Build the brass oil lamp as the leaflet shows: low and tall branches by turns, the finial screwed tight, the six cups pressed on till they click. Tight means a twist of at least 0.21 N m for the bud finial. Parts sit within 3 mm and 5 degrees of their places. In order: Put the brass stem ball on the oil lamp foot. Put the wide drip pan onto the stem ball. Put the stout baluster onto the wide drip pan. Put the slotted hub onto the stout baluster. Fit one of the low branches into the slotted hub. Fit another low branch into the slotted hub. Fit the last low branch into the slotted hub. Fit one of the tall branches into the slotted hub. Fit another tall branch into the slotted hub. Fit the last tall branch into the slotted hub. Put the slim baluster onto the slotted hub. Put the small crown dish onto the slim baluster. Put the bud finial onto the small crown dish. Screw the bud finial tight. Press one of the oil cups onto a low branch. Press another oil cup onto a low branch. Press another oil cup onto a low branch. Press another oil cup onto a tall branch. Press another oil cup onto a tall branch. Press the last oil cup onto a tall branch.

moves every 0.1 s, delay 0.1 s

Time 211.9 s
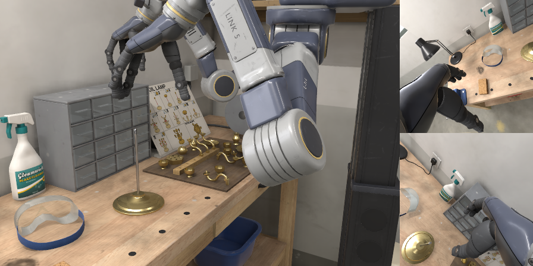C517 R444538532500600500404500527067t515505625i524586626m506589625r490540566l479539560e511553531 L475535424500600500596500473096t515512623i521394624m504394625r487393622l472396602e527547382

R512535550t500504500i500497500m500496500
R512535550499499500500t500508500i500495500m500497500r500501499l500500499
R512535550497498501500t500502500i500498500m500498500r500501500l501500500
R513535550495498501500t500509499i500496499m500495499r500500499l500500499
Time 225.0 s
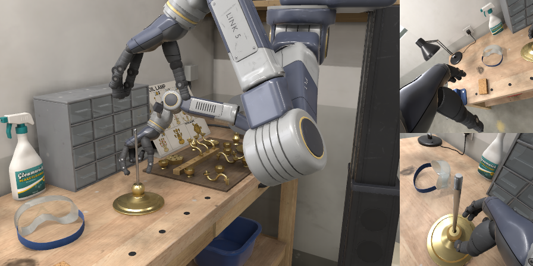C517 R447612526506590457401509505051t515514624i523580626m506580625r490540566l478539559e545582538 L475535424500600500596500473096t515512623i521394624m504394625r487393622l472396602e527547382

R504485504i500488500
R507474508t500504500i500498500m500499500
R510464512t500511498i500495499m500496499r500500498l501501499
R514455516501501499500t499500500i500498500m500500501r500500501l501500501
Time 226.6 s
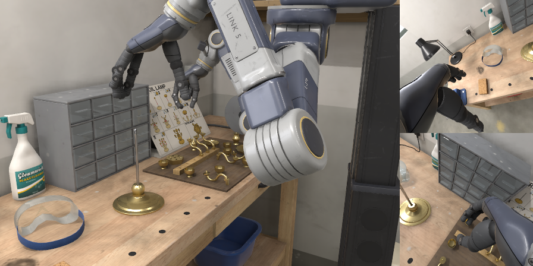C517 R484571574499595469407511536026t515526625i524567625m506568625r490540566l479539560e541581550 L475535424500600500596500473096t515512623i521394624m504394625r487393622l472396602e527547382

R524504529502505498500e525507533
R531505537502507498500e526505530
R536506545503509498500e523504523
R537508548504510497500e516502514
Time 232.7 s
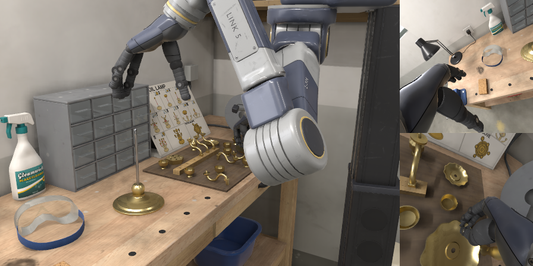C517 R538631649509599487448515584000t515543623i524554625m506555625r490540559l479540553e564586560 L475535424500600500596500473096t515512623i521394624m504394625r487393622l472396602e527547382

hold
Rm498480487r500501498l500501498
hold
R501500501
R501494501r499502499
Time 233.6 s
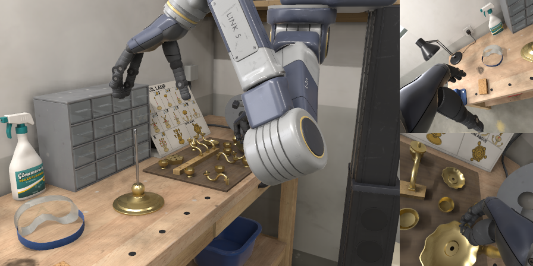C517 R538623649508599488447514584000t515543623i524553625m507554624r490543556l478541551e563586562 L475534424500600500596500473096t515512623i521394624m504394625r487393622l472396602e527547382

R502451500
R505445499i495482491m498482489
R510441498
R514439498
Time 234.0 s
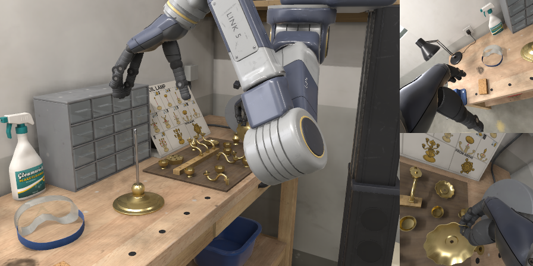C517 R539600649508599489447514584000t515543623i524552624m506553624r490543556l478541551e559583570 L475534424500600500596500473096t515512623i521394624m504394625r487393622l472396602e527547382

R515442498
R510457496
R504472495
R501479495
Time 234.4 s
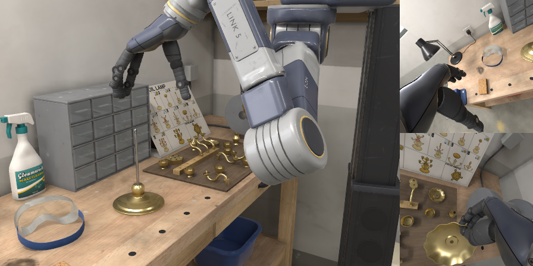C517 R544579647508599489447514584000t515543623i524552625m505552624r490543556l478541551e556579580 L475534424500600500596500473096t515512623i521394624m504394625r487393622l472396602e527547382

R500479495
R499478495e506494514
R499479496500500500500e528497518
R497483496e546497519
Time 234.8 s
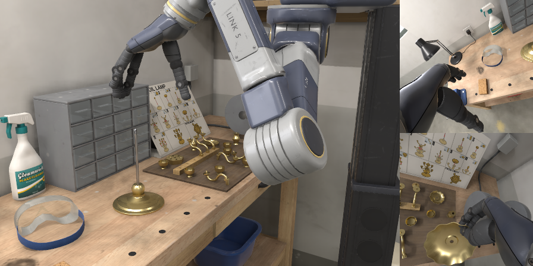C517 R543570645508599489447514584000t515543623i524552625m505552624r490543556l478541551e560576586 L475535424500600500596500473096t515512623i521394624m504394625r487393622l472396602e527547382

R496491493499501500500e552495515
R495496492498501500500e541494510
R495497492497500500500e524493508
R493494493498500500500e517492509
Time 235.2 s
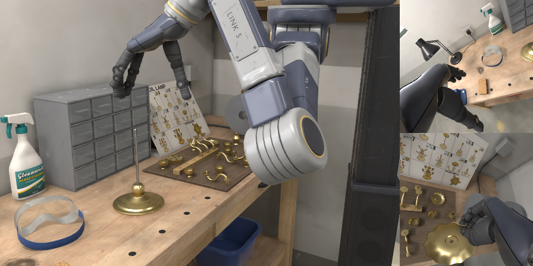C517 R541567642509599488448515584000t515543623i524552625m505552624r490543556l478541551e577574592 L475534424500600500596500473096t515512623i521394624m504394625r487393622l472396602e527547382

R493493494e518490511
R494493494499501500500i495481490m500483490e517489511
R495493494498501500500e514488511
R495493494e513488511
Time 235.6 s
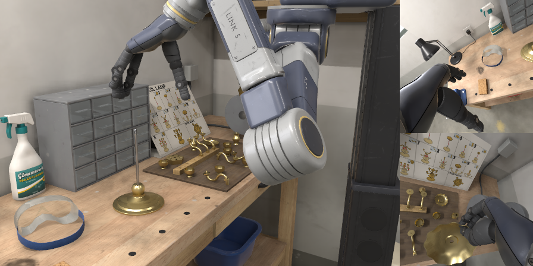C517 R538564640509599486449517584000t515543623i523552625m505552624r490543556l478541551e584569596 L475534424500600500596500473096t515512623i521394624m504394625r487393622l472396602e527547382

R494494494499500499500e511488510
R491493491498501499500e511483514
R475491481492503497500e515463529
R460490470487505494500e508443542
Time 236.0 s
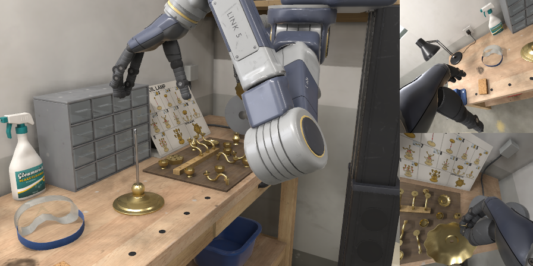C517 R533562636510598482451521584000t515543623i522552625m505552624r490543556l478541551e590559604 L475535424500600500596500473096t515512623i521394624m504394625r487393622l472396602e527547382

R456492463484507492500e491439541
R456495460482508491500e475447533
R456497458481508492500e466455525
R457498457480508493500e464460518
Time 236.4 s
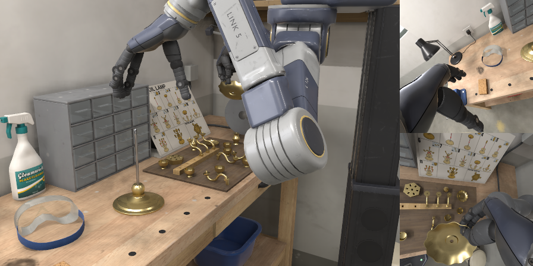C517 R515559619520588458464547581000t515543623i522552625m505552624r490543556l478541551e581536619 L475534424500600500596500473096t515512623i521394624m504394625r487393622l472396602e527547382

R458499456480508494500e463464512
R459500456480508494500e462468507
R460502455481508495500e462470503
R460502454481507496500e462480499
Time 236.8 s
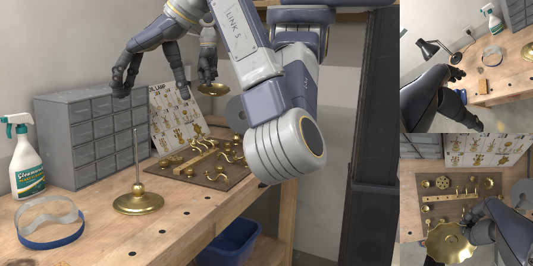C517 R497559598522570432480571567000t515543623i522552625m505552624r490543556l478541551e565521622 L475534424500600500596500473096t515512623i521394624m504394625r487393622l472396602e527547382

R461502453483507497500e461496495
R461503453485506498500e460508491
R461503452490503499500
R462503451
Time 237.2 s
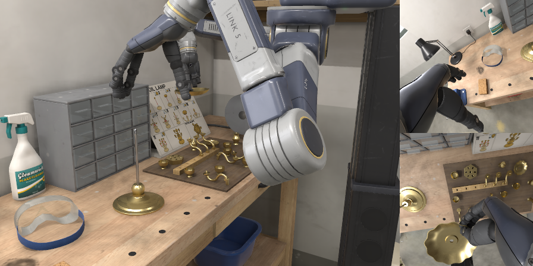C517 R479560577519551416490586550000t515543623i522552625m505552624r490543556l478541551e548521619 L475534424500600500596500473096t515512623i521394624m504394625r487393622l472396602e527547382

R463503450
R463502451e455498477
R463503452e455496473
R463503453e457498469
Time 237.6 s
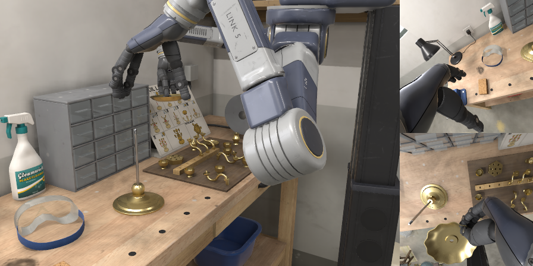C517 R463561555519550415490587549000t515543623i522552625m505552624r490543556l478541551e528521608 L475534424500600500596500473096t515512623i521394624m504394625r487393622l472396602e527547382

R464504454i496480489m500484490e460497466
R468505458e464498465
R478510470e476507472
R488514484
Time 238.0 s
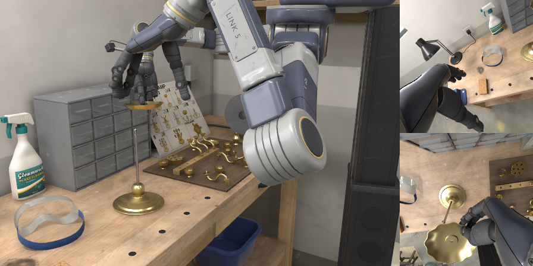C517 R447564536519550416490587549000t515542623i523552624m505552624r490543556l478541551e513522594 L475535424500600500596500473096t515512623i521394624m504394625r487393622l472396602e527547382

R496513495
R501509500
hold
R502500501
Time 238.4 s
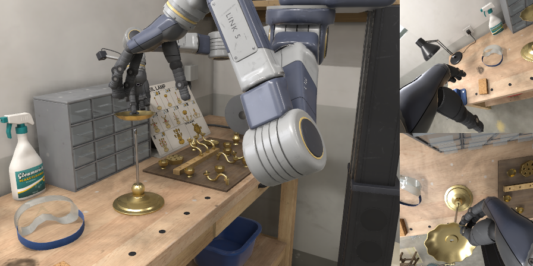C517 R445569533519550415490587549000t515542623i523552624m505552624r490543556l478541551e513524592 L475535424500600500596500473096t515512623i521394624m504394625r487393622l472396602e527547382

hold
hold
R501499501505501501500
R501500501509501501500
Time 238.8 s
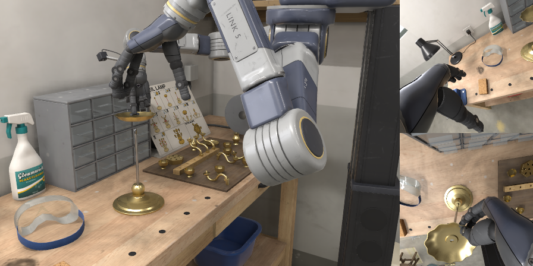C517 R445569533518551416490586550000t515542623i523552624m505552624r490543556l478541551e512524592 L475535424500600500596500473096t515512623i521394624m504394625r487393622l472396602e527547382

R501503500506500501500
R501508500
R501509501
R502507501
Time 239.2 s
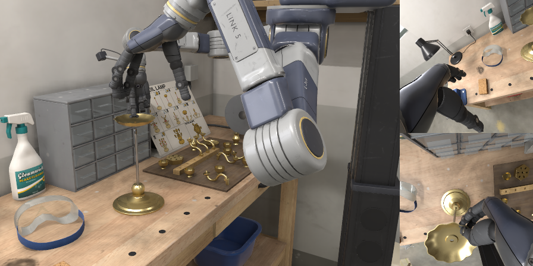C517 R445572533517558420489582556000t515542623i523552624m505552624r490543556l478541551e512524591 L475535424500600500596500473096t515512623i521394624m504394625r487393622l472396602e527547382

R502504501
hold
hold
hold
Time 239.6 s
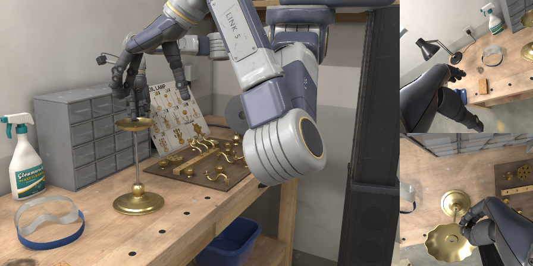C517 R445574533517558420489582556000t515542623i523552624m505552624r490543556l478541551e512524591 L475535424500600500596500473096t515512623i521394624m504394625r487393622l472396602e527547382

hold
hold
hold
R502498502
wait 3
R502500500
R502502500t505535479m500485491
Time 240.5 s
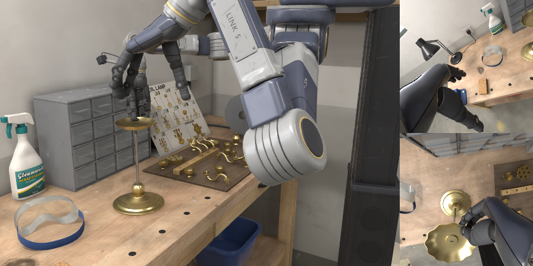C517 R445574533517558420489582556000t515542623i523552624m505552624r490543556l478541551e512524591 L475535424500600500596500473096t515512623i521394624m504394625r487393622l472396602e527547382

R502504500
R502504500
R502504501
R502504501
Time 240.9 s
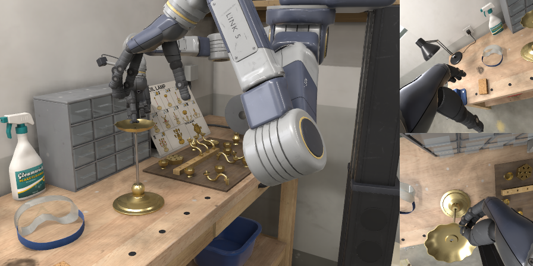C517 R445576533517558420489582556000t515542623i523552624m505552624r490543556l478541551e512526591 L475535424500600500596500473096t515512623i521394624m504394625r487393622l472396602e527547382

hold
R502500501
hold
hold
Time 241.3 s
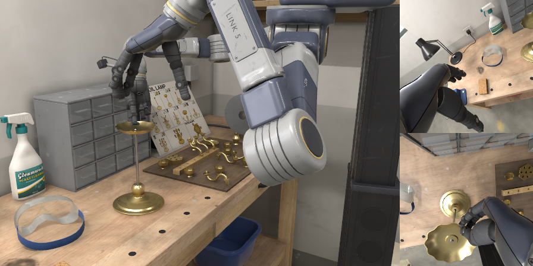C517 R445577533517558420489582556000t515542623i523552624m505552624r490543556l478541551e512526591 L475535424500600500596500473096t515512623i521394624m504394625r487393622l472396602e527547382

R501507500
R501516500500500499500
R502524501e498508495
R502529501500500499500
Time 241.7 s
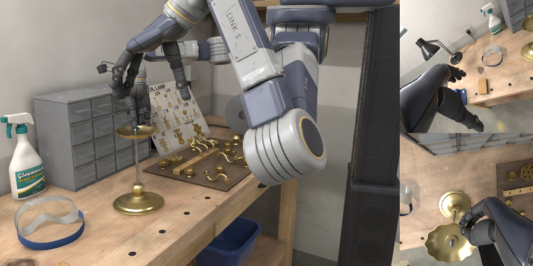C517 R445583533518558420490582557000t514542623i523552624m505552624r490543556l478541551e512529590 L475535424500600500596500473096t515512623i521394624m504394625r487393622l472396602e527547382

R502531500
R502532500
R502532501
R502532501
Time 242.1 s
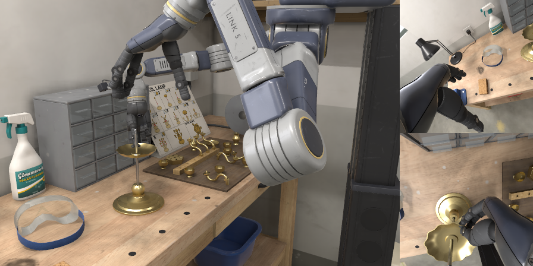C517 R445598533518557420490582557000t514542623i523552624m505552624r490543556l478541551e512536587 L475535424500600500596500473096t515512623i521394624m504394625r487393622l472396602e527547382

R502532500e498512490
R502532500
R501530501
R501526500
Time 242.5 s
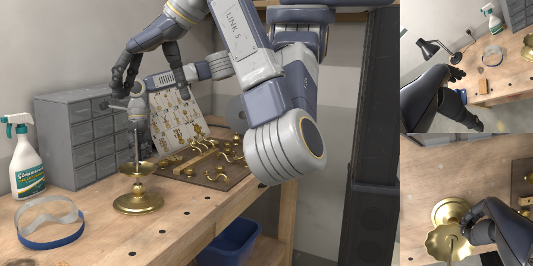C517 R445612533518557420490582556000t514542623i523552624m505552624r490543556l478541551e512541583 L475535424500600500596500473096t515512623i521394624m504394625r487393622l472396602e527547382

R502519500
R502511501
R502505501
hold
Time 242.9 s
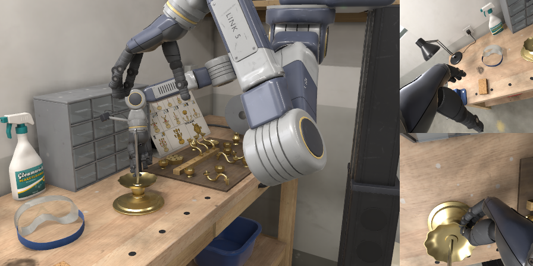C517 R445618533518557420490582556000t514542623i523552624m505552624r490543556l478541551e512544580 L475535424500600500596500473096t515512623i521394624m504394625r487393622l472396602e527547382

hold
hold
Rt503519492i497490495m500492496
R502500500t500501500i500499500m500499500
Rt500499500i500501500m500501500
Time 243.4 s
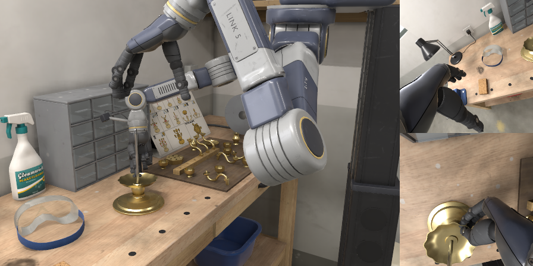C517 R445618533518557420490582557000t514542623i523552624m506552624r490543556l478541551e512544580 L475535424500600500596500473096t515512623i521394624m504394625r487393622l472396602e527547382

Rt500498500i501503500m500503500
Rt500497500i500504500m500504500
R501498501t500492500i501509500m500509500r500499502l500499501
R499493509t501489500i500510501m500509501r501496504l501498505
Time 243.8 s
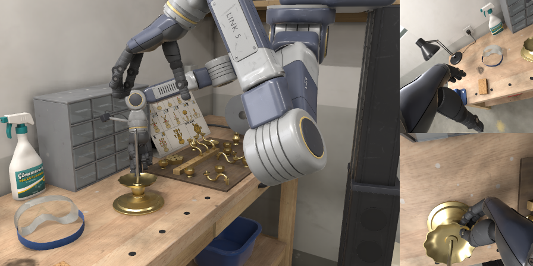C517 R445619533518557420490582557003t514538624i523556624m506556624r490543556l478541551e512544580 L475535424500600500596500473096t515512623i521394624m504394625r487393622l472396602e527547382

R498488516r500499505l500499504
R498488518m501504501r500499503l501498504
R499490514t500499500r500501505l501499504
R500494508l501499504
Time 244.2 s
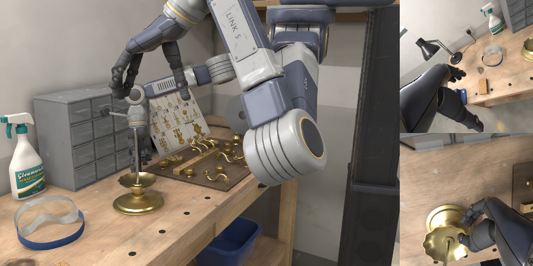C517 R444614539518557420490582557021t515528624i523564625m506564625r490541561l478539555e512542582 L475535424500600500596500473096t515512623i521394624m504394625r487393622l472396602e527547382

R501497503t500500501i500501500l500501503
Rr500500502l500500501
Rl500500501
R502499501t500496500i500504500m500505500
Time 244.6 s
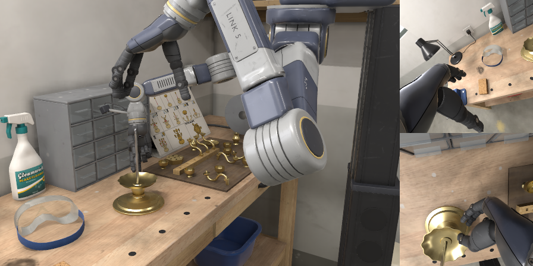C517 R444613540518557420490582557022t515528625i523565625m506565625r490541565l479539559e512542583 L475535424500600500596500473096t515512623i521394624m504394625r487393622l472396602e527547382

R506497506501501501500t500488500i500513500m500513500r500499501
R512495513502503502500t500486500i500514500m500514500e510498520
R521495524504506503500e522497533
R529496534505508504500e533499540
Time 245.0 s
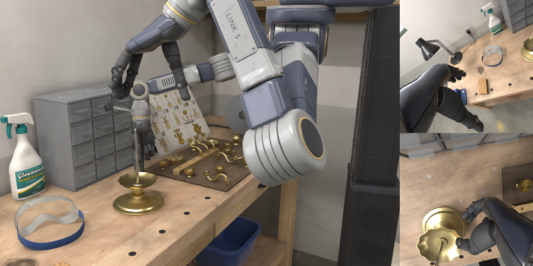C517 R448612546513561422491579560048t515515625i523579625m507579625r490540566l479539560e518541592 L475535424500600500596500473096t515512623i521394624m504394625r487393622l472396602e527547382

R535497541507510504500e543500541
R538497546508512505500e548498539
R539497547509513505500e551496534
R539498547510513505500e550495528
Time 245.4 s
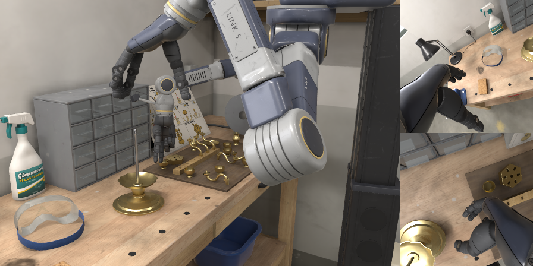C517 R462611566494570429496571570051t515514625i523580625m507580625r490540566l479539560e539540610 L475534424500600500596500473096t515512623i521394624m504394625r487393622l472396602e527547382

R538498546511514505500e549492523
R538498546512515505500
R538498547512515504500
R538498547512515503500e542493508
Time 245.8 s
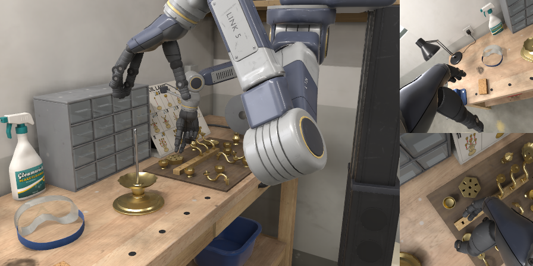C517 R478611588474580446508558581051t515514625i523580625m507580625r490540566l479539560e562537618 L475534424500600500596500473096t515512623i521394624m504394625r487393622l472396602e527547382

R537499546513516503500e540491506
R537500546513516503500e537493502
R537500546513516502500e534496499
R537500545514516501500e530496498
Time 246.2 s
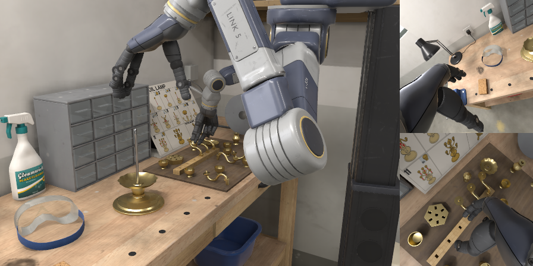C517 R493611610459586471527542587051t515514625i523580625m507580625r490540566l479539560e579534620 L475534424500600500596500473096t515512623i521394624m504394625r487393622l472396602e527547382

R536501545514516500500e526497497
R536501546513515500500e523497496
R536501546513515499500e521498496
R536502546513515499500e517501495
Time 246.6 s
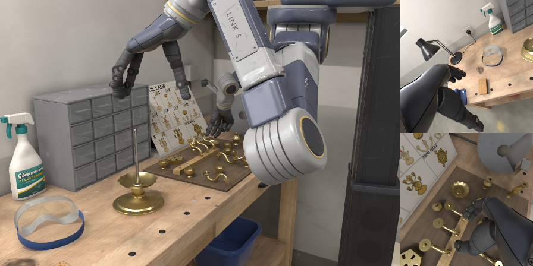C517 R508612631455590499547525585051t515514625i523580625m507580625r490540566l479539560e590533618 L475535424500600500596500473096t515512623i521394624m504394625r487393622l472396602e527547382

R535502546512515499500e514499496
R535502545511514498500e511500496
R535502545511513497500e509502496
R533503543510512497500e506503497
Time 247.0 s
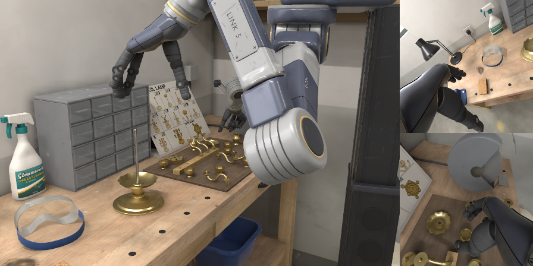C517 R523613653460589523564509576051t515514625i523580625m507580625r490540566l479539560e596533616 L475534424500600500596500473096t515512623i521394624m504394625r487393622l472396602e527547382

R528503537508510498500e504503498
R522503529506507499500e503503498
R514504518504505499500e500506498
R507505508502503499500e499509497
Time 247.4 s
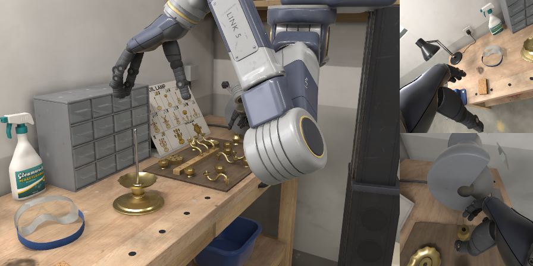C517 R533615667465587536573501568051t515514625i523580625m507580625r490540566l479539560e598535615 L475534424500600500596500473096t515512623i521394624m504394625r487393622l472396602e527547382

R503503502e499507498
hold
hold
hold
hold
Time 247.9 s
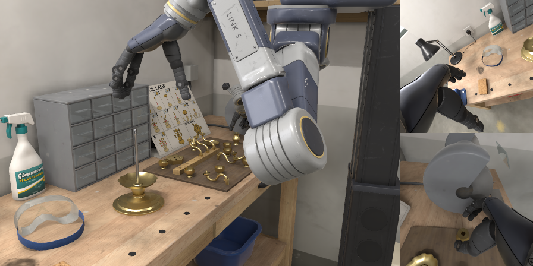C517 R534615667466587537574500568051t515514625i523580625m507580625r490540566l479539560e598536615 L475534424500600500596500473096t515512623i521394624m504394625r487393622l472396602e527547382

hold
R500499499
R500500498
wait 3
R501508500t500507500i500495500m500495500
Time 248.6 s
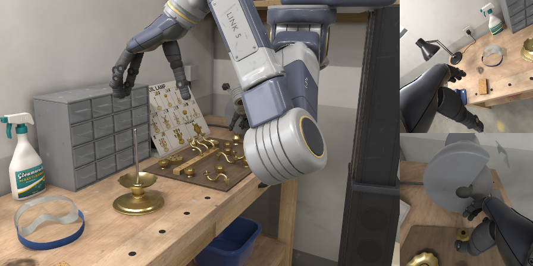C517 R533616667466587537574500568051t515514625i523580625m507580625r490540566l479539560e597537615 L475534424500600500596500473096t515512623i521394624m504394625r487393622l472396602e527547382

R501516499e497516495
R501520499501500500500i500495500m500495500e499523491
R501521499t500505500i500495500m500495500
R501518499t500504500i500495500m500495500
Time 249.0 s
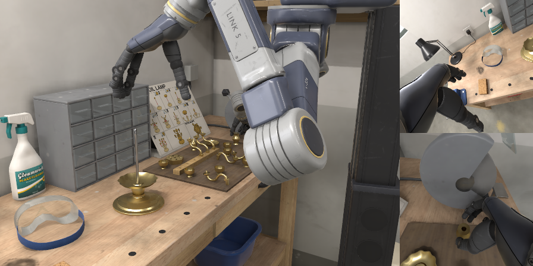C517 R533624667466587537574500568038t515520625i523574625m506574625r490540566l479539560e596544612 L475534424500600500596500473096t515512623i521394624m504394625r487393622l472396602e527547382

R501514500t500504500i500495500m500495500
R501508500t500505500i500495500m500495500
R501502499t500500499i500495500m500495500
Ri500495500m500495500
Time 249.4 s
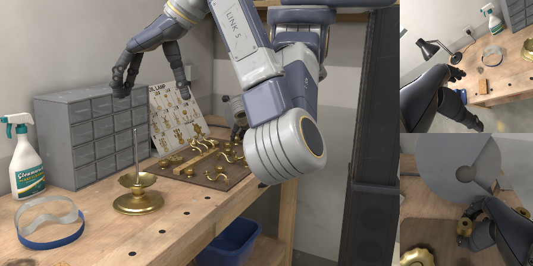C517 R533628667466586537574500568029t515524625i523568625m506568625r490540566l479539560e595547611 L475534424500600500596500473096t515512623i521394624m504394625r487393622l472396602e527547382

Rt500501500i500499500m500499500
Rt501512498i500498499m500497499r500500499l500500499
Rt502521495i499494498m499494497r500500497l501500497
Rt502522494i499492498m499492497
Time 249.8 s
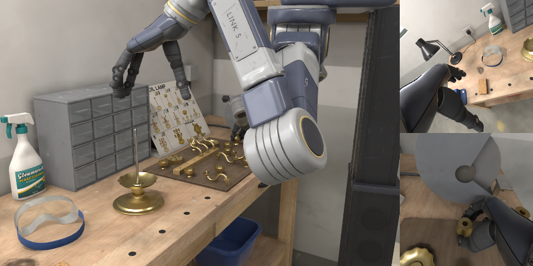C517 R533628667466586537574500568026t515526624i524567625m506567625r490540565l479539559e595547611 L475534424500600500596500473096t515512623i521394624m504394625r487393622l472396602e527547382

Ri499490497m499490496r500500497
Rr500500497l501501497
Rt501519495i499489497m500489496
R501498500t501520494r500500497
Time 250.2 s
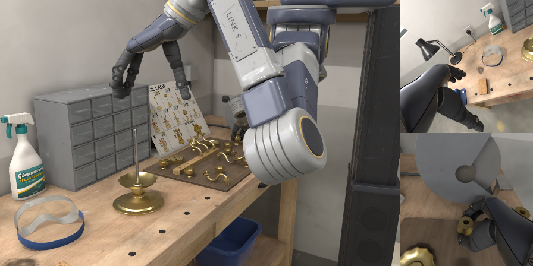C517 R533628667466586537574500568024t515527624i524566625m506567625r490540561l479540555e595547611 L475534424500600500596500473096t515512623i521394624m504394625r487393622l472396602e527547382

R501493500t501521494r500500497l500500498
R500485498m500489496l500500498
R496480490500497500500t501514496i498494498m500491497r500501497l500500498
R490477481500495500500l500501498e505489503
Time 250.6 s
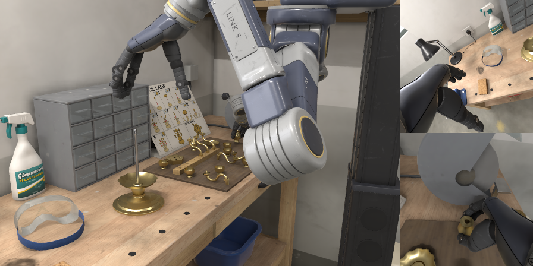C517 R533623665466587537572500569022t515528624i524565625m506566625r491540558l479540553e597545611 L475534424500600500596500473096t515512623i521394624m504394625r487393622l472396602e527547382

R482477468500492500500t502516495i498493498m500490496e502489504
R476476459500489500500t502519495i499491498m500489496r499501499e500492504
R473477454500487500500t502521493i499490497m500488495l500501499e498494504
R472477453500486500500r499502499e494494505
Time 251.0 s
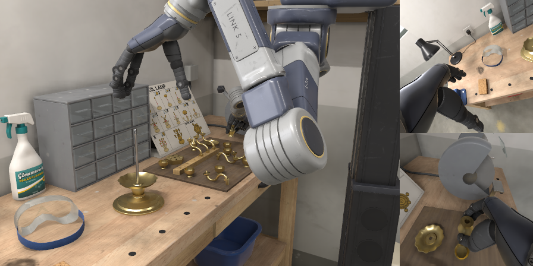C517 R523613648461587531561499579022t515529624i524565625m506566625r490541556l479541551e598541613 L475534424500600500596500473096t515512623i521394624m504394625r487393622l472396602e527547382

R472477453500486500500e490495506
R473478453500485500500e489500504
R473479453500484500500e491510499
R473479453500484501500
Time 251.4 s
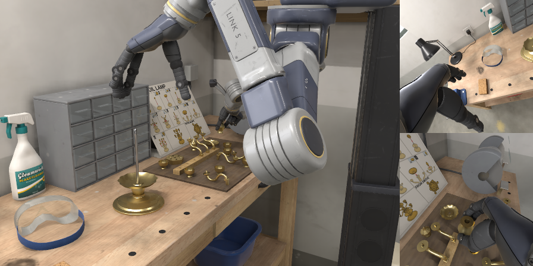C517 R510604627455587521541499591022t515529624i524565625m506566625r490543556l478542551e593542614 L475534424500600500596500473096t515512623i521394624m504394625r487393622l472396602e527547382

R472479453500484501500
R472480452500484500500e472502506
R472480452500484500500e467500507
R472480453500483500500e466501505
